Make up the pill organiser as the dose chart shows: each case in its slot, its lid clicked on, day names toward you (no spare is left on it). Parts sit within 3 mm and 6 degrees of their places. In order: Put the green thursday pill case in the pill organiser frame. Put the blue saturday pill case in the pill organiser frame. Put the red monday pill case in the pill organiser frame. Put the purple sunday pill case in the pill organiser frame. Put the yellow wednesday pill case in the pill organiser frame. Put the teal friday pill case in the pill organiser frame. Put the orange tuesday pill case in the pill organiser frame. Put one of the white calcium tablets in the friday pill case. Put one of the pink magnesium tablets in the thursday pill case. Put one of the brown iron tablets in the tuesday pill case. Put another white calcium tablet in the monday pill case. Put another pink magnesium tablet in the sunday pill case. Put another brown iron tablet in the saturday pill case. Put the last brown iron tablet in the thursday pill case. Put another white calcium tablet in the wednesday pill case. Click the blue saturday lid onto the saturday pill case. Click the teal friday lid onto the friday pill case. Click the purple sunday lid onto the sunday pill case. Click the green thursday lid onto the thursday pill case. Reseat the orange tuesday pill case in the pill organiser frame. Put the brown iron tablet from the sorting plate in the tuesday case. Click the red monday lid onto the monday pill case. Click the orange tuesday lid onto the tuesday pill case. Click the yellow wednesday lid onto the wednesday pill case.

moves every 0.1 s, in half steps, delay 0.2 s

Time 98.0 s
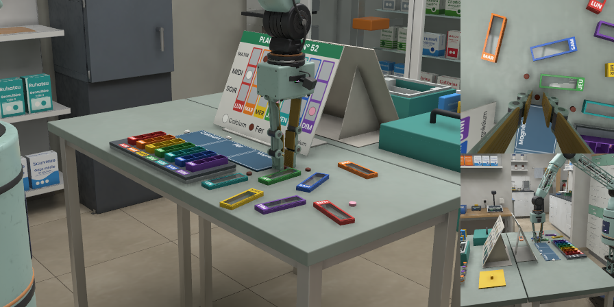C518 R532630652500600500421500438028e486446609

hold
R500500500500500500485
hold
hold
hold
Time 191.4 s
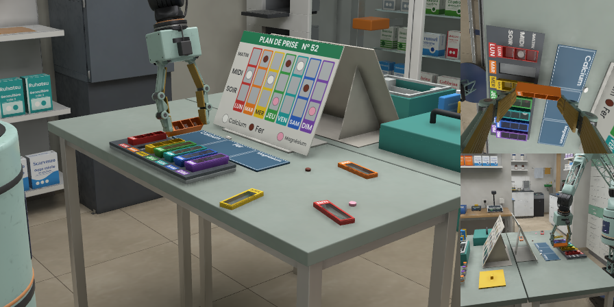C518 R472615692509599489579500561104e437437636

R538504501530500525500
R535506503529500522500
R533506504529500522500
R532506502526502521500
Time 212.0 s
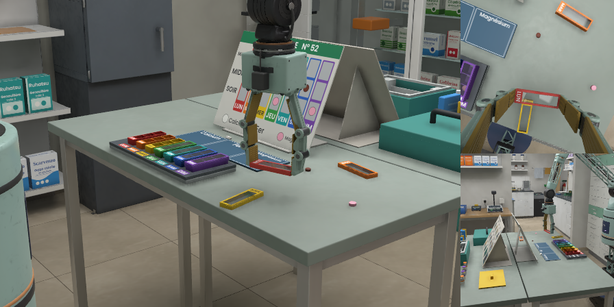C518 R520617615501600499582499443109e482424590

R429500578503468501500
R429502578503468501500
R429502578502468504500
R429500578502468504500
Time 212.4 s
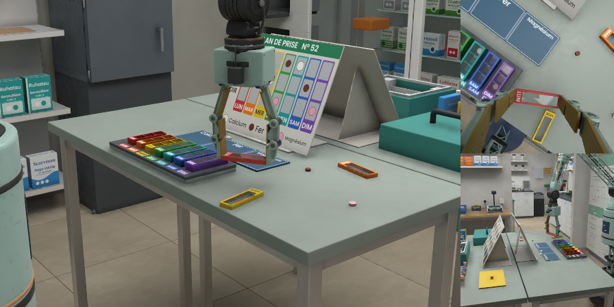C518 R504617632501600499594498465109e470423602

R428500580502468504500
R428502580504468503500
R430502579504468503500
R429500578504468503500
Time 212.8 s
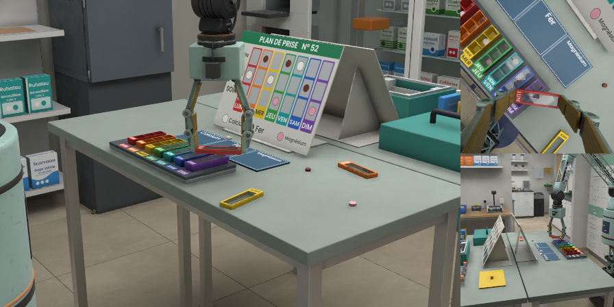C518 R489617649501600499599499489109e458425613

R429500578501468502500
R430500579501468502500
R430500579504466503500
R430500579504466503500
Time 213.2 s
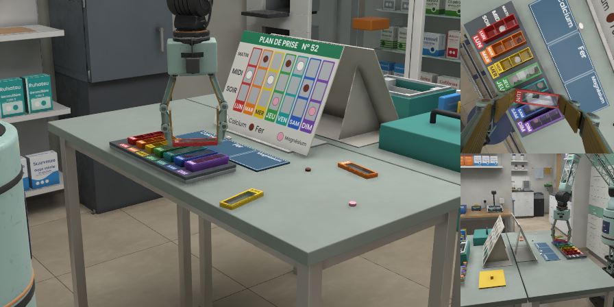C518 R473617666501600498599499514109e445427624

R430502579504468503500
R428502580501468502500
R429500578503468501500
R433500576504470503500
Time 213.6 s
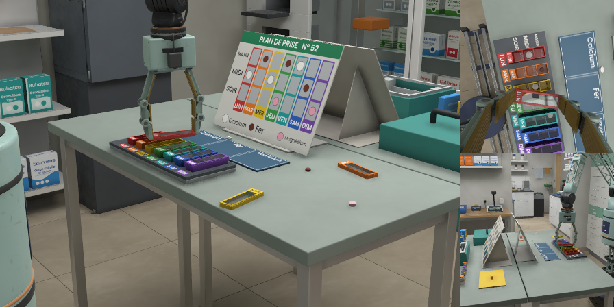C518 R458617683501600499592500538109e433430632

R444506563504474503500
R459512547504480503500
R476516528504488503500
R490512512503494501500
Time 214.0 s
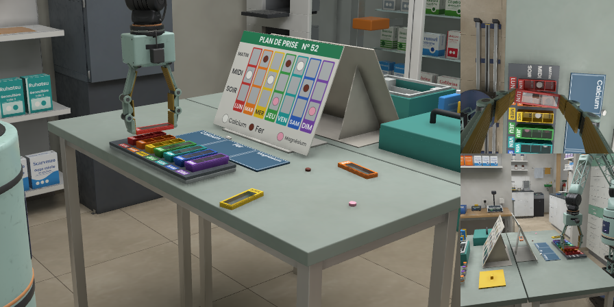C518 R444618698501600498582500558109e424434639

R499508503
hold
hold
hold
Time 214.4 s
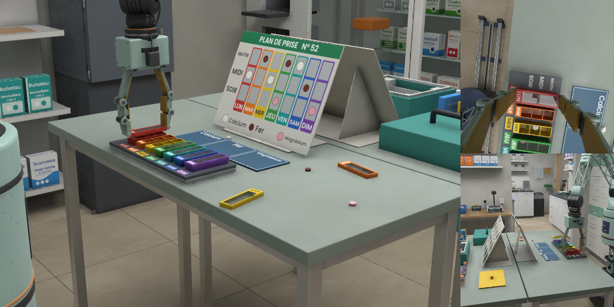C518 R442620700500600500579500561109e423436640

hold
R500504500500498500500
R501508502
R501510502
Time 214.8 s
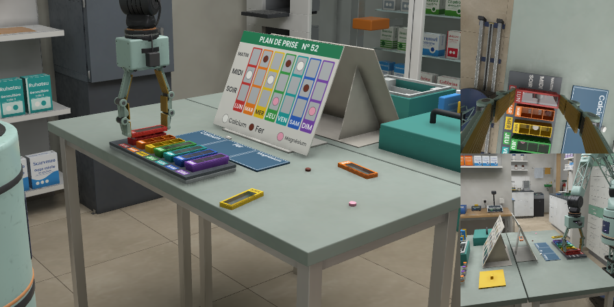C518 R442621700500600500579500561109e423436640

R500510500
R500510500
R500510500
R500510500
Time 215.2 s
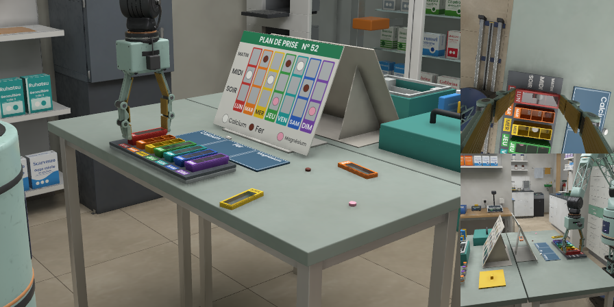C518 R442623700500600500579500562109e424438641

R500510500
R500512500
R500514500
R500510500
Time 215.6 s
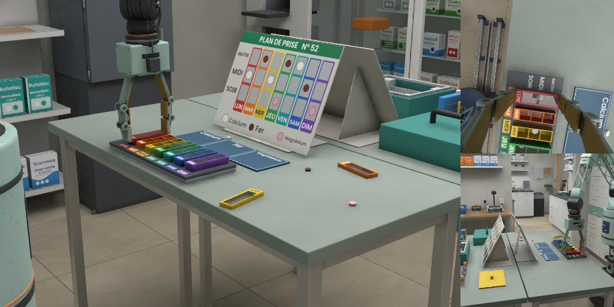C518 R442624700500600500579500562109e424439642

R500506500
R500502500
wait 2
R500502500500500500512
hold
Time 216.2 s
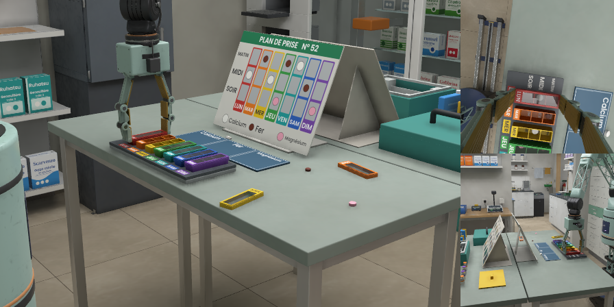C518 R442624700500600500579500562109e424438642

hold
hold
hold
hold
R502492499
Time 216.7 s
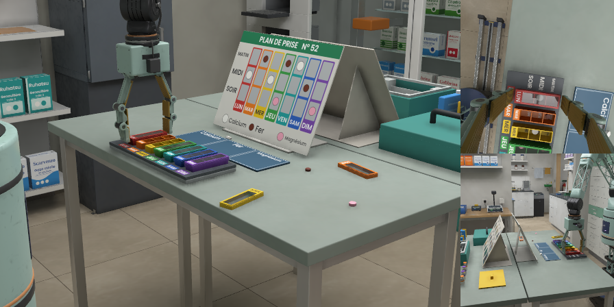C518 R442624700500600500579500562122e424439642

R512476496500504500500
R530464489500510500500
R565474474500522500503
R592490461500532500500
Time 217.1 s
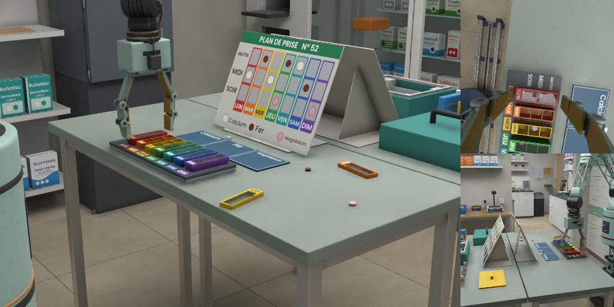C518 R445620699500600500581500559122e425435639

R604498457498536501500
R604498457498538501500
R604500457500538500500
R606500458499536498500
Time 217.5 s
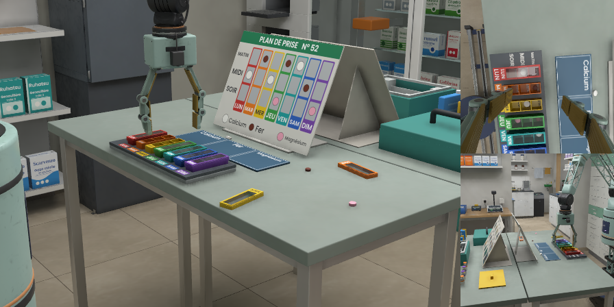C518 R466618691499600500593501536125e440434633

R605500459499536498500
R605502459499538498500
R603502455498538496500
R604500457498536496500
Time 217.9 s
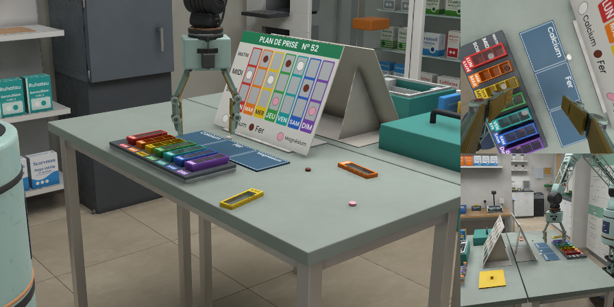C518 R489618682498600500600502508125e455436626

R605500459500536496500
R604500457498536496500
R602500458498536496500
R605502459499538498500
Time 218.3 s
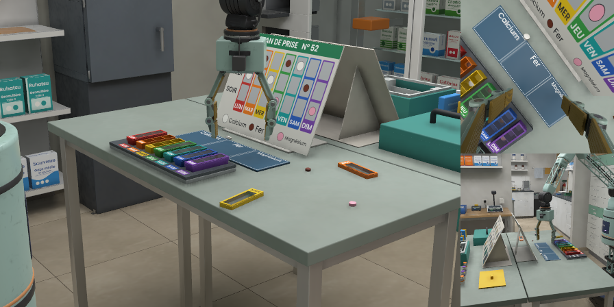C518 R511618672499600500598501480125e469438618

R605500459501538497500
R605500459500536496500
R602500458498536496500
R603500460498536496500
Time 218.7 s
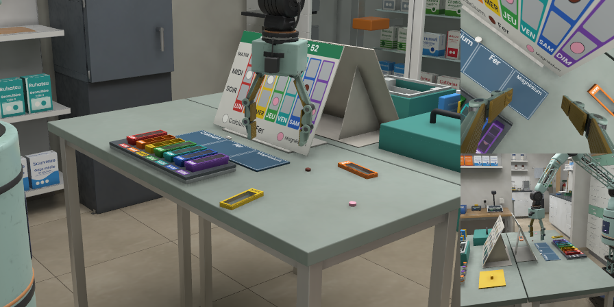C518 R534618663498600500588502453125e482443610

R605502459500536496500
R604502457500536496500
R605500459500538496500
R598502460501536497500
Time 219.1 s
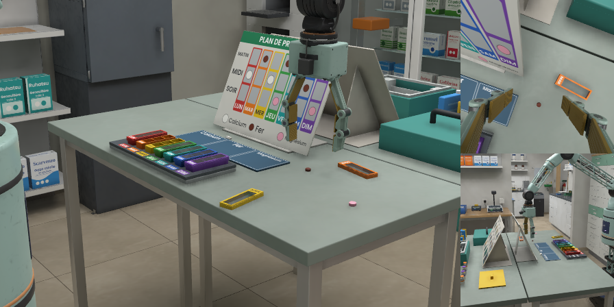C518 R557618655499600500572501430125e494449602

R584508467501530497500
R562512476500522496500
R534514488498514496500
R515512495
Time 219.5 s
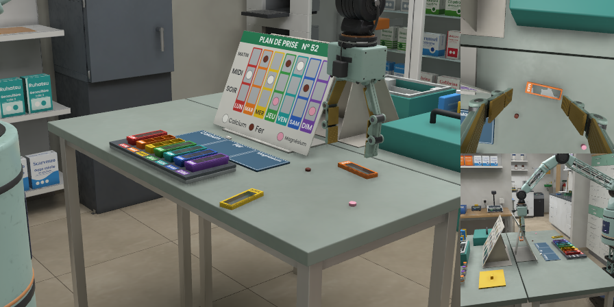C518 R575620647498600500553501415125e504457596

R504508500500502496500
hold
hold
hold
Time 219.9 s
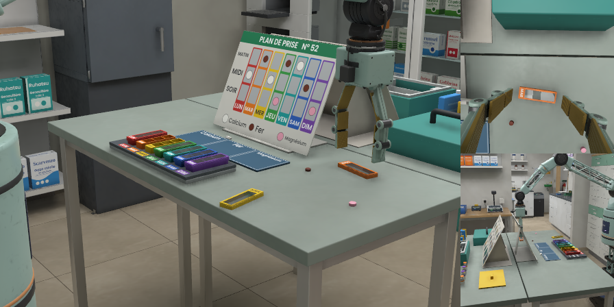C518 R577621647500600500550500414125e505458596

R497518499
R496534497
R498546496
R499540498
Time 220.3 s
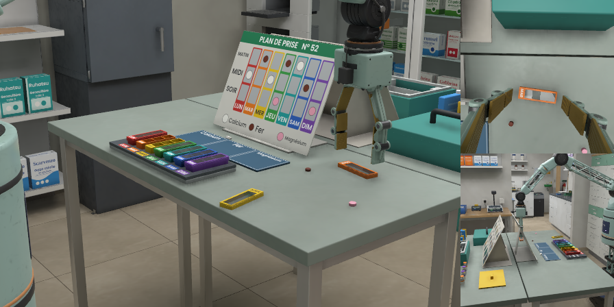C518 R577625646500600500551500414125e506460597

R500526500
R500514500
R500502500
R500498500500500500475
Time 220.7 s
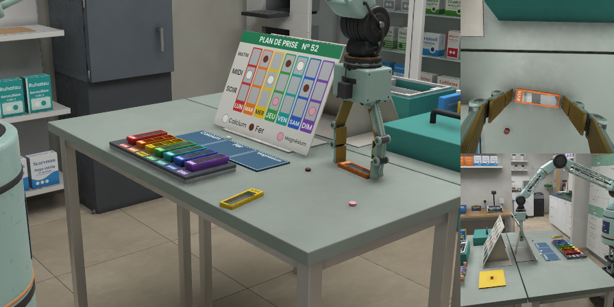C518 R577631646500600500551500414125e507465598

hold
hold
hold
hold
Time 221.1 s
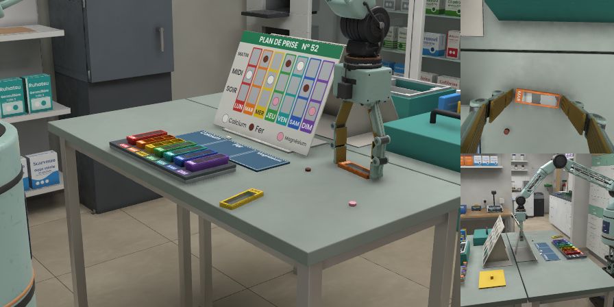C518 R577631646500600500551500414110e507464598

hold
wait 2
R500476500
R495450503500498500500
R468434512500484500500
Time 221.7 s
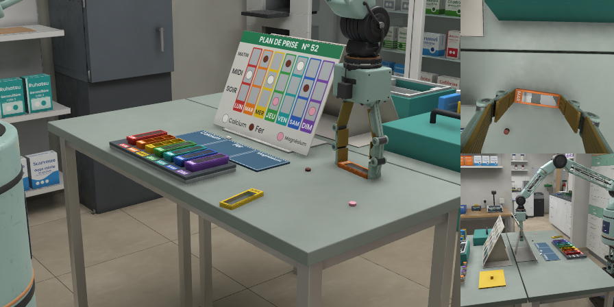C518 R577631646500600500551500414109e507463597

R439440521498470501500
R414462529498464501500
R402484536498462501500
R398500537497462504500
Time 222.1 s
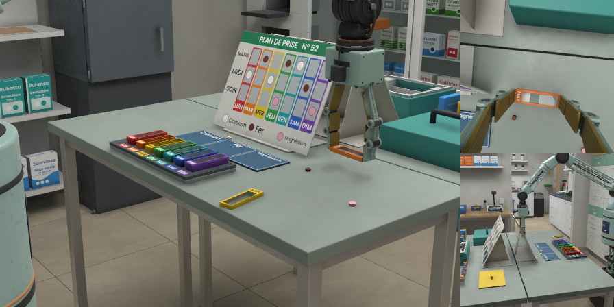C518 R568618649501600501563500422109e497450599

R395502536497462504500
R395500536500462504500
R395502536500462504500
R398498537499462503500
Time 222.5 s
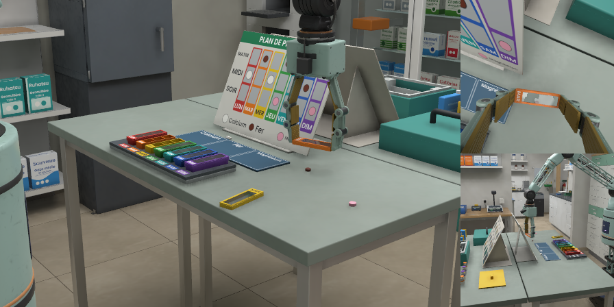C518 R545617657502600500583499444109e486442606

R396500538499462503500
R395500537499462503500
R395500537500462504500
R395498536500462504500
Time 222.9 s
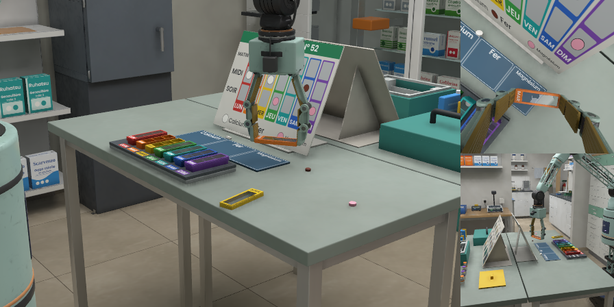C518 R523617665502600500595498470109e473437614

R398500537500462504500
R398502537499462503500
R397500536499462503500
R398500537499464503500
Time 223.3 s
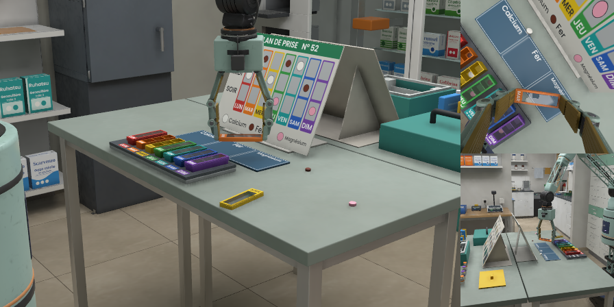C518 R500617673501600500600499499109e460434621

R397500536500464504500
R397500536500462504500
R395500537501462502500
R396500538501462502500
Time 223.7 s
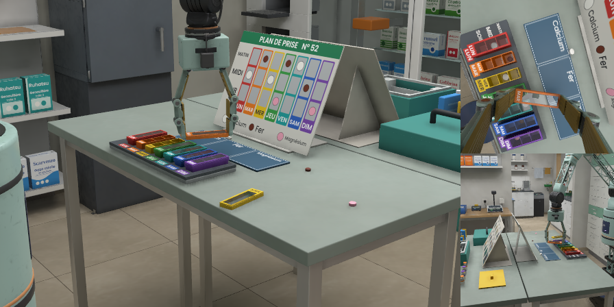C518 R478617681501600499596499527109e445432628

R400502537499464503500
R419506529500470504500
R437512522502476504500
R465514511502484504500
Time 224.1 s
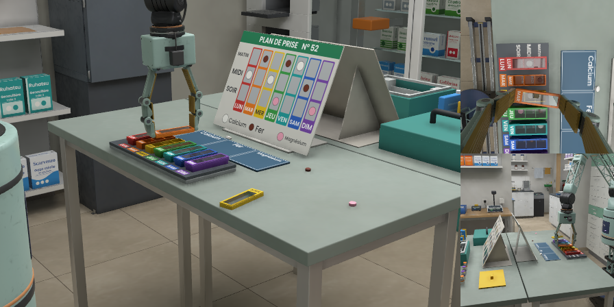C518 R456617688502600499585499553109e431431634

R487512504
R498508501502498504500
hold
R500500500500500500500
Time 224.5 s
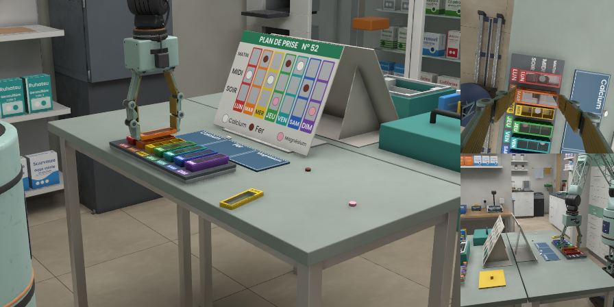C518 R449620691501600500579500561109e429433636

hold
hold
hold
R500504500
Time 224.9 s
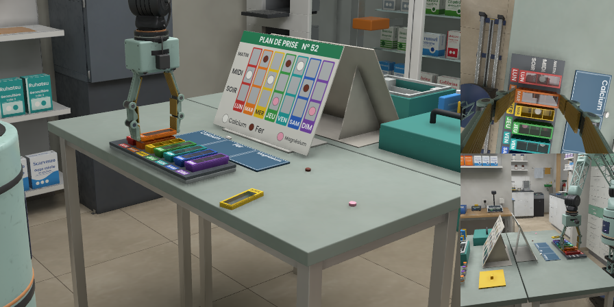C518 R449620691500600500579500561109e429433636

R500508500
R500510500
R500510500
R500510500
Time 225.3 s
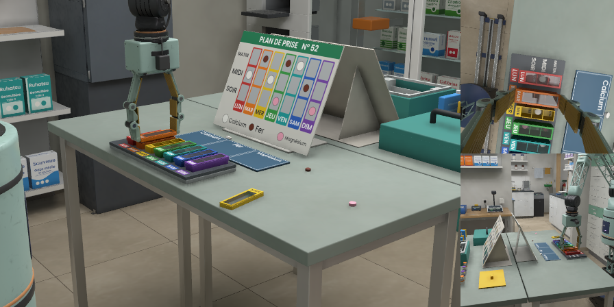C518 R449621691500600500579500561109e429434637

R500510500
R499512498
R499512498
R500512500
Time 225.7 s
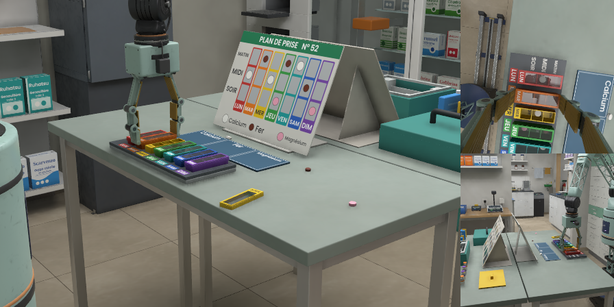C518 R449624691500600500579500561109e430435638

R500512500
R500510500
R500504500
R500502500
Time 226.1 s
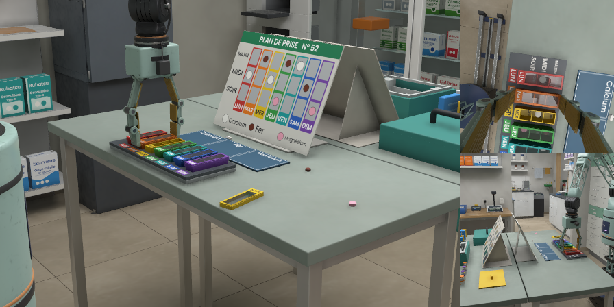C518 R449624691500600500579500561109e430436638

hold
hold
R500500500500500500512
hold
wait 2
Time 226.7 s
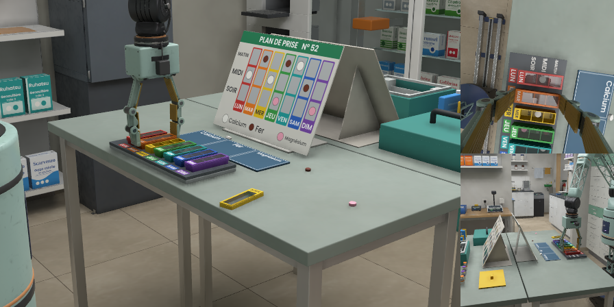C518 R449624691500600500579500561112e430436638

R501496497
R505478488
R517466471
R536470442500496500500
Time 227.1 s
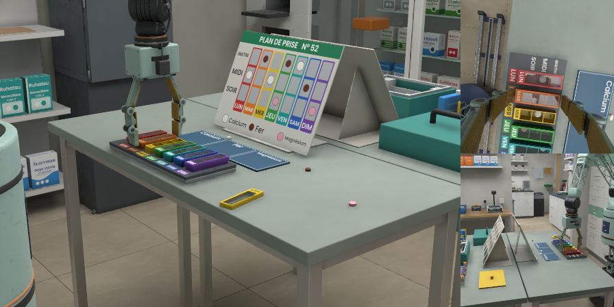C518 R449623690500600500579500561122e430434637

R552488416498494501503
R560498405498494501500
R559500403498494501500
R557500404498494501500
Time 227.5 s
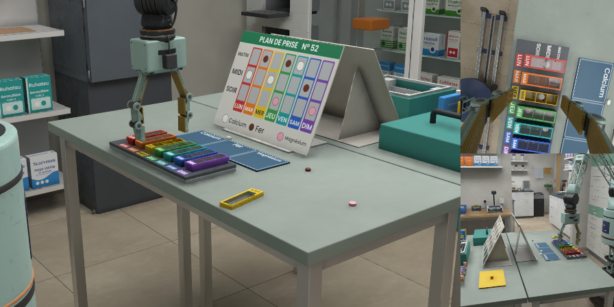C518 R458618676500600500577500564122e438427627

R558500406497494499500
R559500403497494499500
R557500404497496499500
R559500404497496499500
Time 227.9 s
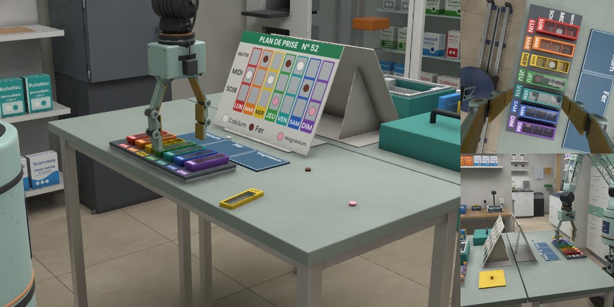C518 R470618655500600501574499568125e450423617

R557500404497494499500
R558500406496494500500
R558500406496494500500
R557500404496494497500
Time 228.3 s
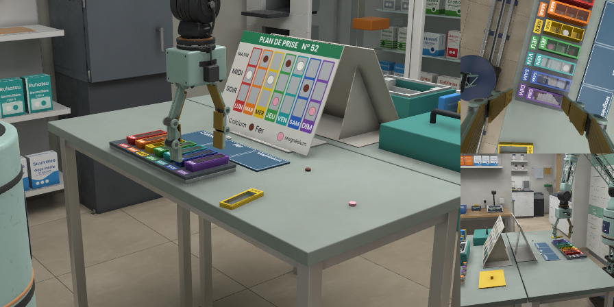C518 R483618635499600502571499571125e463421605

R559502403496494497500
R557500404497494499500
R556502410497494499500
R548506425
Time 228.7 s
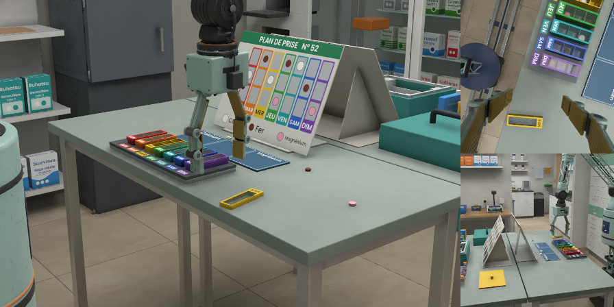C518 R496618614500600501567499574125e476419591

R535510445496498497500
R520514468
R508514485497498499500
hold
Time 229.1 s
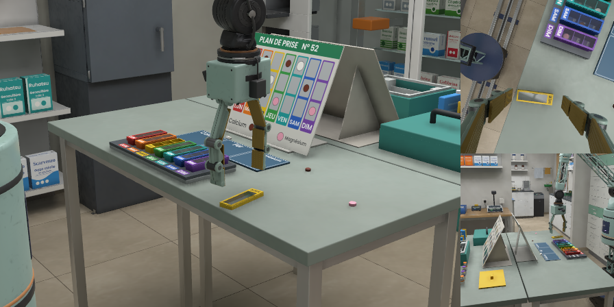C518 R505620599500600502565499576125e484420582

R502504499497500499500
hold
hold
R500516500
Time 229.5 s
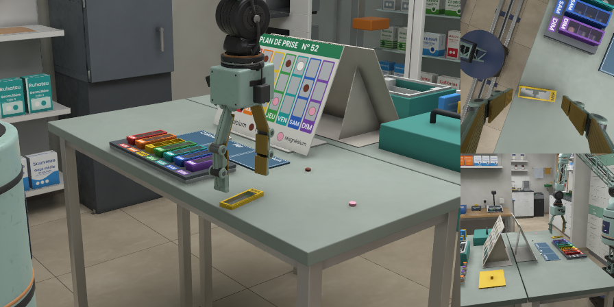C518 R506621598500600500564500576125e484422583

R498534501
R500544500
R500540500
R500524500
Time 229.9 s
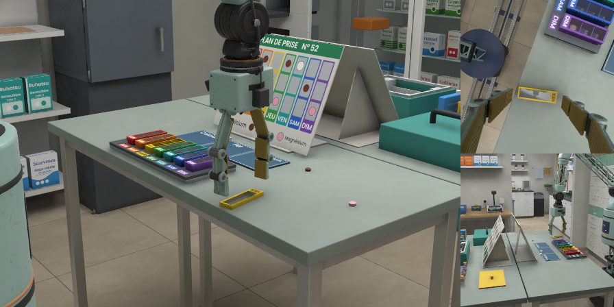C518 R506626598500600500564500576125e488427586

R498514501
hold
hold
hold
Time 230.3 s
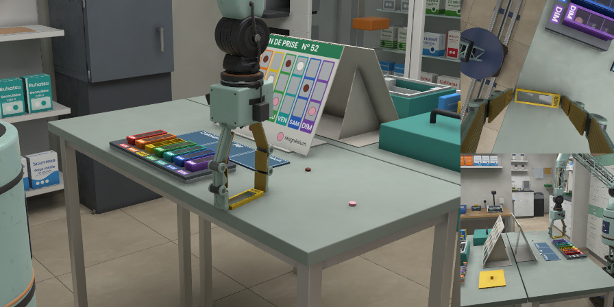C518 R505631598500600500565500576125e490430587

R500498500500502500475
hold
R500500500500500500500
hold
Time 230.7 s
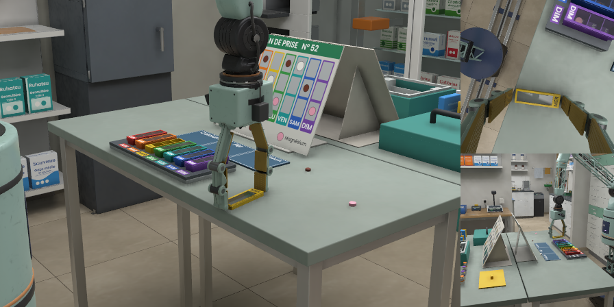C518 R505631598500600500565500576120e490430587

hold
hold
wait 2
R502484499
R501464502500504500500
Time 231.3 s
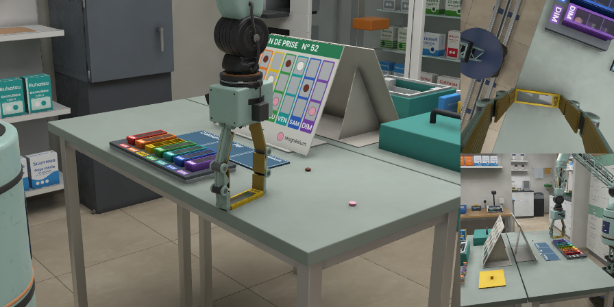C518 R505631598500600500565500576109e490430587

R492444511500526500500
R484440526498548501500
R474456542498560501500
R469476554499564503500
